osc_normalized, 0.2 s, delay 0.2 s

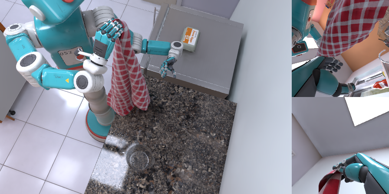R 229 169 1645, -70 72 -2, 1 4 100, 0, tips 9 37 80, 16 33 83, 3 28 82, -8 28 81, -18 30 72. L 228 368 1230, 99 -4 10, 7 93 -35, 41, tips 10 -6 82, 14 -56 82, 2 -56 83, -8 -57 80, -18 -58 72. Camera 614 129 2122, -34 12 -93, 27 96 3

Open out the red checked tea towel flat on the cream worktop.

[0.000, 0.000, 0.000, 0.000, 0.000, 0.000, 1.00, 0.000, 0.000, 0.000, 0.000, 0.000, 0.000, 0.000, 0.000, 0.000, 0.000, 0.000, 0.000, 0.000, 0.000, 0.000, 0.000, 0.000, 0.000, 0.000, 0.000, 0.000, -0.28, 0.000, 0.000, 0.000, 0.000, 0.000, 0.000, 0.000, 0.000, 0.000, 0.000, 0.000, 0.000, 0.000, 0.000, 0.000]
